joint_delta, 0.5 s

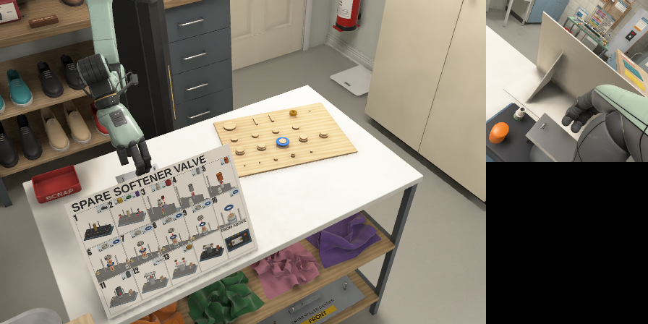R joints -22 29 103 14 -97 -17, 620 294 175, -1 0 -100, 70 71 -1, 68, tips 19 12 149, 31 100 150, 8 100 150, -13 48 80. Torso joints 631. Base. Camera 1536 791 1042, -73 -16 -66, -20 98 -1

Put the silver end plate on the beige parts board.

R482516472454527548500t500500500i500500500m500500500r500500500 B500500500
